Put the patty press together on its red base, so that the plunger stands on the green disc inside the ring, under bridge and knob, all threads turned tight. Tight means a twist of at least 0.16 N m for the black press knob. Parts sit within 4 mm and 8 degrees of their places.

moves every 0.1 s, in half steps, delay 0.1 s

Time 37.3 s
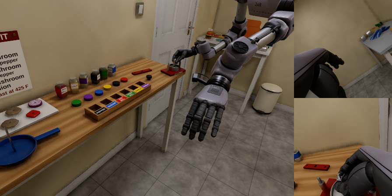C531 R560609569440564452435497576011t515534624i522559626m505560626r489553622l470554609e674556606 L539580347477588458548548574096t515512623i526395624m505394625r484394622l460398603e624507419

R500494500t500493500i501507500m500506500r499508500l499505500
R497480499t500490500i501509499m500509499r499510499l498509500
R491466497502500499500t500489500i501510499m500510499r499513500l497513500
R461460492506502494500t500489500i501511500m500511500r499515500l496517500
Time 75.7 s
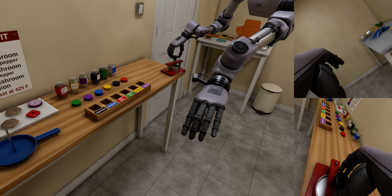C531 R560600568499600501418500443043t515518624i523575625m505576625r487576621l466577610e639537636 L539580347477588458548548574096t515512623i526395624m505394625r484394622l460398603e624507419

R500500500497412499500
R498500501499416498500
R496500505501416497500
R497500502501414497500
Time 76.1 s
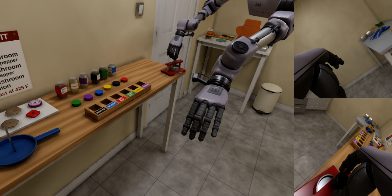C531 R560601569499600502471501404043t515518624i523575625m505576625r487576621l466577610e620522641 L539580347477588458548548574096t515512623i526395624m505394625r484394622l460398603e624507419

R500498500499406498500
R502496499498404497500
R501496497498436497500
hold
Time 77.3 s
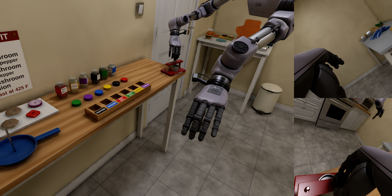C531 R559600569501600501488501401032t514523625i523570626m505570626r487567622l468568610e619522641 L539580347477588458548548574096t515512623i526395624m505394625r484394622l460398603e624507419

R502502499498584501500t502512497i500494498m500499498
R501502497498588501500t502519495i499492498m500498498
R501500497499590503500t502517496
R499500498499600503500t503517496i499490498m500494499r500499500l500499500
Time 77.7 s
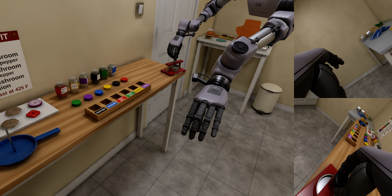C531 R560600568501600500430501429031t514525624i523570625m505571625r488565622l468566610e637535637 L539580347477588458548548574096t515512623i526395624m505394625r484394622l460398603e624507419

R497500499501606502500t503516496
R497500499501608502500m500494498
R499500498501610502500
R498500501502610499500
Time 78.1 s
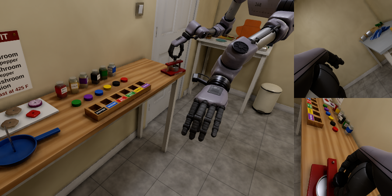C531 R559600568500600499400500499031t514525624i523570626m505570625r488564622l468565610e656563604 L539580346477588458548548574096t515512623i526395624m505394625r484394622l460398603e624507419

R499500498502612499500
R497500499502612499500
R498500501502610499500
R498500501502610499500
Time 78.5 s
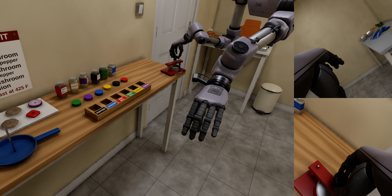C531 R559601568500600499432501573031t514524624i523570626m505570625r488564622l468565610e650572574 L539580346477588457548548573096t515512623i526395624m505394625r484394622l460398603e624507419

R500500500502602499500
R500498500503562498500
R500498500503524498500
hold
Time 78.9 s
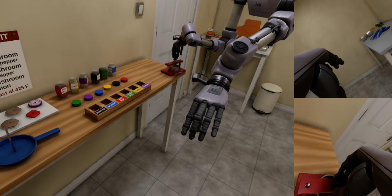C531 R559600568499600500484500599031t514524624i523570626m505570625r488564622l468565610e639572566 L539580347477588457548548573096t515512623i526395624m505394625r484394622l460398603e624507419

hold
R498498501499496498500t503513497i499493498m500496499
R498498501499490498500t501504500i500497500m500499500
R499498503500478500500t500499500i500501500m500501500
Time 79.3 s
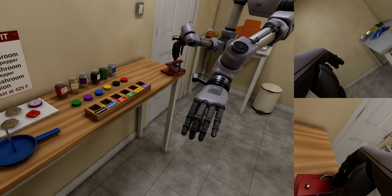C531 R559600568500600500482500598031t514524624i523570625m505570625r488564622l468565610e639572566 L539580347477588458548548574096t515512623i526395624m505394625r484394622l460398603e624507419

R500500500500464500500r500501500l500501500
R502502499500436500500i500501500m500501500r500502500l500502500
R500500500500408500500t500500499i500501500m500501500r500502500
R501500502500396500500t500497500i500503500m500503500r500504500l499503500
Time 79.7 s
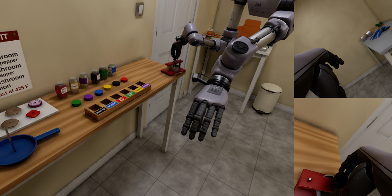C531 R559600568501600500447501585034t514522624i523572626m505571625r488566622l468566610e650572573 L539580347477588458548548574096t515512623i526395624m505394625r484394622l460398603e624507419

R501500502500392500500t500495500i500505500m500505500r499507500l499506500
R503500501500390500500i500504500m500504500r499509500l498508500
R502500499498392501500l498508500
R502498499498390501500
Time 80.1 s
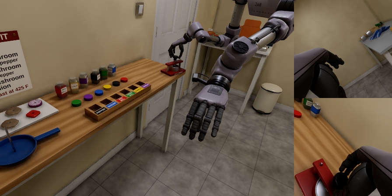C531 R559601568501600501402501520043t514518624i523576626m505576625r487574622l466573610e656564602 L539580347477588458548548574096t515512623i526395624m505394625r484394622l460398603e624507419

R503498501497394499500t501500501
R502500499497392499500i500499500
R500500500497392499500t501501500
R500500500499402498500
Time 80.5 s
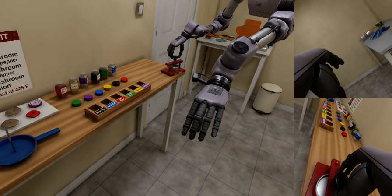C531 R560600568499600501418500442044t515517625i523576626m505576625r487576622l466577610e638537636 L539580347477588458548548574096t515512623i526395624m505394625r484394622l460398603e624507419

R501500502499412498500
R499500503498416497500
R498500504501418497500
R498498501499420498500
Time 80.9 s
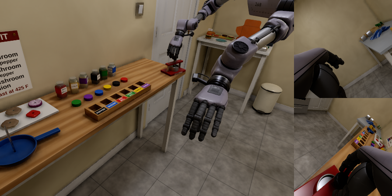C531 R559601569499600501472501404043t515518624i523576626m505576625r487576622l466577610e620522641 L539580347477588458548548574096t515512623i526395624m505394625r484394622l460398603e624507419

R502498496496446498500
hold
R501500502502496499500
hold
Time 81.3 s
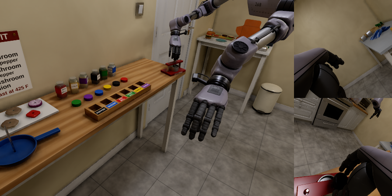C531 R560600568500600500503500400043t515518624i523575626m505576625r487576622l466577610e618526639 L539580347477588458548548574096t515512623i526395624m505394625r484394622l460398603e624507419

hold
R499498498499504498500t500501500i500497500m500498500r500499500
R499498498497510499500t500504500i499494500m500495500r500495500l501497500
R500500500499522498500i499494500m500495500
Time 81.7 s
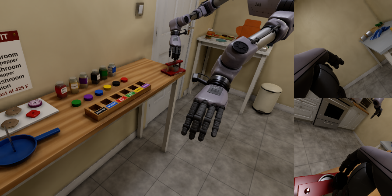C531 R560600568500600500502500400041t515519624i523574626m505575625r487575622l466577610e617525639 L539580347477588458548548574096t515512623i526395624m505394625r484394622l460398603e624507419

R500502500500536500500t500504500i499493500m500495500r500495500l501497500
R500502500500556500500t500504500i499493499m500495500r500495500l501497500
R500500500500572500500t500499500i500498499m500495500r500495500l501496500
R502500499498582501500t501502500i500496499m500499500r500495500l501496500
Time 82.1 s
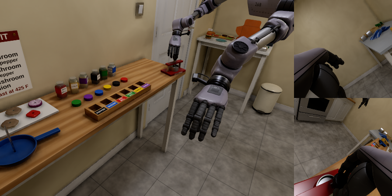C531 R559600568501600500468500405033t515521624i522568626m505569626r487568622l467572610e622522642 L539580347477588458548548574096t515512623i526395624m505394625r484394622l460398603e624507419

R502502499498588501500t502516496i499489497m500496498r501494500l501494500
R502502499501594502500t503531491i499483495m500494497l502493500
R499500498501596502500t504537486i498479493m500490496
R497500499501596502500t505535487
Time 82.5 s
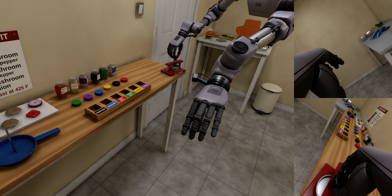C531 R560600568500600499416500445030t513524624i522568625m505569625r488562622l468565610e644544631 L539580347477588458548548574096t515512623i526395624m505394625r484394622l460398603e624507419

R497500499501596502500t506535487i498478493m500488496r500499500l500498500
R499500498502582499500
R500500500502562499500i498477492
R498500501503548501500
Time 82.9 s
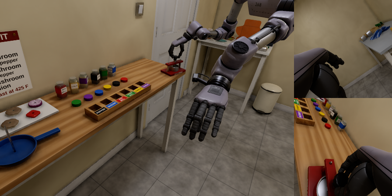C531 R559600568500600499400500507029t513524624i522568626m505569625r488561622l469562610e657563602 L539580346477588457548548574096t515512623i526395624m505394625r484394622l460398603e624507419

R500500500503540501500
R500500500502540499500t506531489i498479493m500489496
R498500501500542500500t506528491i498481494m500490497
R498500501500540500500t506524493i499483495m500491497
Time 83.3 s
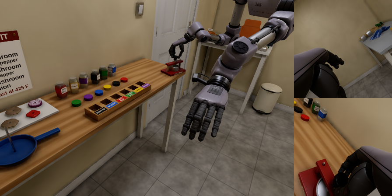C531 R559600568499600500407500538029t513524624i522568626m505569625r488561622l469562610e657568588 L539580347477588458548548574096t515512623i526395624m505394625r484394622l460398603e624507419

R500500500500540500500
R499500498502542499500t505526492i498482495m500491497
R499500498502540499500t505528491i498481494m500490497
R498500501500540500500t506532489i498479493m500489496
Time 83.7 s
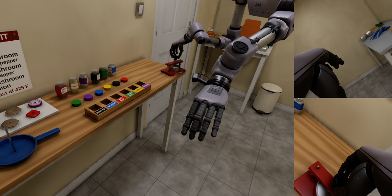C531 R559600568499600500423499564030t513524624i522568626m505569626r488561622l469562610e654571577 L539580347477588458548548574096t515512623i526395624m505394625r484394622l460398603e624507419

R500500500500542500500t507535487i498477492m500488496
R500500500502542499500
R501500502500542500500m500488495
R501500502500534500500t510535487i498478492m500487495
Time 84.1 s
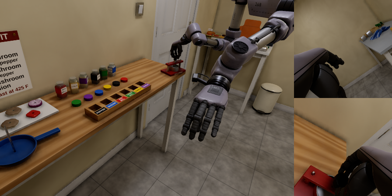C531 R559600568499600500446499584029t511524624i522567626m505570626r488561622l469562610e648572570 L539580347477588457548548574096t515512623i526395624m505394625r484394622l460398603e624507419

R501500502501524497500
R501500502501516497500
R501500502500514500500t512535486
R503500501500514500500
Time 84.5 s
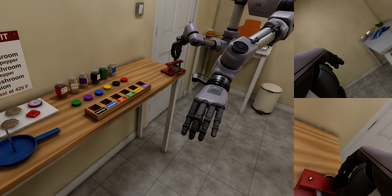C531 R559600568499600500461499592029t511524624i522567626m505569626r488561622l469562610e645572568 L539580347477588458548548574096t515512623i526395624m505394625r484394622l460398603e624507419

R503500501500516500500
R500500500500500500500
Rt513535486
hold
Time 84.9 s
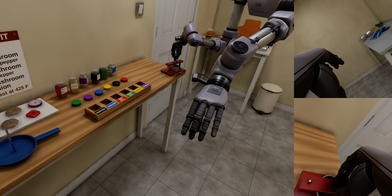C531 R559600568499600500464499593029t511524624i522567626m505569626r488561622l469562610e644572567 L539580347477588458548548574096t515512623i526395624m505394625r484394622l460398603e624507419

hold
hold
R500500500500498500500t513535486
R503500501499476498500
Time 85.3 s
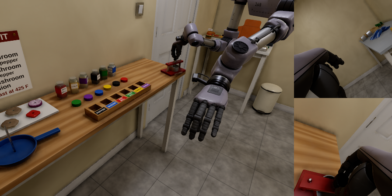C531 R559600568499600500462499593029t512524624i522567626m505569626r488561622l469562610e645572568 L539580347477588458548548574096t515512623i526395624m505394625r484394622l460398603e624507419

R503502501499456498500
R501502502500466500500
hold
hold
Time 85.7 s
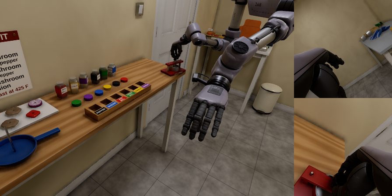C531 R559600568500600500442500582029t519524624i522568626m505568625r488561622l469562610e649572572 L539580347477588458548548574096t515512623i526395624m505394625r484394622l460398603e624507419

R499502498499476498500
R498502497499454498500t505535486i498477492m500490496
R499502498500466500500
Rt501534487i498476492
